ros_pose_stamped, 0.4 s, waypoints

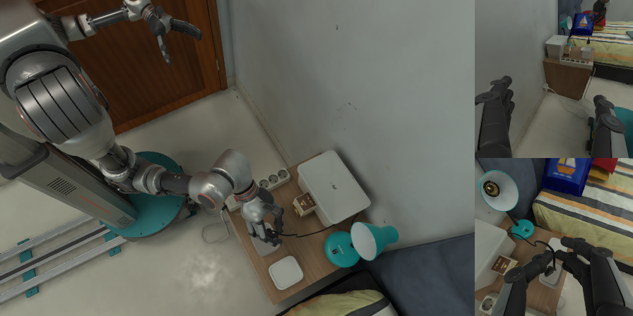R 283 -605 777, 7 -67 -74, -97 -22 10, 1, tips 0 -10 145, 23 20 146, 0 9 147, -23 20 146. L 461 98 790, 18 -89 -42, -98 -14 -12, 126, tips 0 76 145, 23 -74 147, 0 -74 147, -23 -74 147. Base. Camera 140 -690 1590, 22 36 -91, 78 -62 -5
right_pose: {position: {x: 0.2834, y: -0.6053, z: 0.7773}, orientation: {x: 0.739, y: -0.569, z: 0.250, w: 0.262}}
right_gripper: {position: 0.0013}
right_thumb: {thumb_x: 0.0000, thumb_y: -0.0098, thumb_z: 0.1451}
right_index: {index_x: 0.0230, index_y: 0.0197, index_z: 0.1463}
right_middle: {middle_x: 0.0000, middle_y: 0.0092, middle_z: 0.1467}
right_ring: {ring_x: -0.0230, ring_y: 0.0201, ring_z: 0.1463}
left_pose: {position: {x: 0.4609, y: 0.0979, z: 0.7897}, orientation: {x: 0.616, y: -0.577, z: 0.436, w: 0.313}}
left_gripper: {position: 0.1261}
left_thumb: {thumb_x: 0.0000, thumb_y: 0.0758, thumb_z: 0.1449}
left_index: {index_x: 0.0230, index_y: -0.0741, index_z: 0.1465}
left_middle: {middle_x: 0.0000, middle_y: -0.0741, middle_z: 0.1465}
left_ring: {ring_x: -0.0230, ring_y: -0.0741, ring_z: 0.1465}
base: {forward: 0.0000, left: 0.0000, turn_left: 0.000}

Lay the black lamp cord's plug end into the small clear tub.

right_pose: {position: {x: 0.2796, y: -0.6048, z: 0.7703}, orientation: {x: 0.729, y: -0.582, z: 0.245, w: 0.266}}
right_gripper: {position: 0.0000}
right_thumb: {thumb_x: 0.0000, thumb_y: -0.0078, thumb_z: 0.1444}
right_index: {index_x: 0.0230, index_y: 0.0196, index_z: 0.1463}
right_middle: {middle_x: 0.0000, middle_y: 0.0067, middle_z: 0.1456}
right_ring: {ring_x: -0.0230, ring_y: 0.0200, ring_z: 0.1463}
left_pose: {position: {x: 0.4609, y: 0.0981, z: 0.7896}, orientation: {x: 0.616, y: -0.577, z: 0.436, w: 0.313}}
base: {forward: -0.0002, left: 0.0000, turn_left: 0.000}
